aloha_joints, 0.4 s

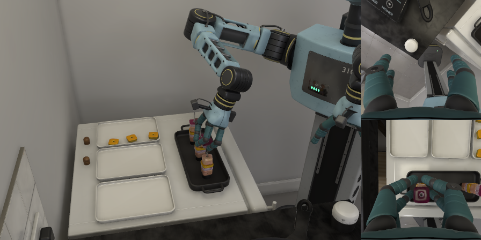R joints 115 48 -112 119 -101 85 14, 479 -208 149, 34 -23 -91, -56 -83 0, 6, tips 19 -13 128, 19 9 127, -19 23 130, -19 -21 130. L joints 118 47 -89 109 -64 104 -25, 398 164 284, 0 0 -100, 0 -100 0, 112, tips 19 66 131, 19 -66 131, -19 -66 131, -19 66 131. Torso joints 683. Base. Camera 1164 384 837, -59 -59 -56, -70 71 -1
[2.066, 0.828, -1.551, 1.909, -1.118, 1.815, -0.430, 1.00, 0.019, 0.066, 0.131, 0.019, -0.066, 0.131, -0.019, -0.066, 0.131, -0.019, 0.066, 0.131, 2.007, 0.837, -1.950, 2.080, -1.759, 1.488, 0.240, 0.05, 0.019, -0.013, 0.128, 0.019, 0.009, 0.127, -0.019, 0.023, 0.130, -0.019, -0.021, 0.130, 0.683, 0.000, 0.000, 0.000]

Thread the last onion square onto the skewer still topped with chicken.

[2.067, 0.829, -1.550, 1.910, -1.117, 1.816, -0.430, 1.00, 0.019, 0.066, 0.131, 0.019, -0.066, 0.131, -0.019, -0.066, 0.131, -0.019, 0.066, 0.131, 2.032, 0.841, -1.928, 2.078, -1.725, 1.515, 0.225, 0.35, 0.019, -0.028, 0.132, 0.019, 0.028, 0.131, -0.019, 0.028, 0.131, -0.019, -0.028, 0.131, 0.683, 0.000, 0.000, 0.000]
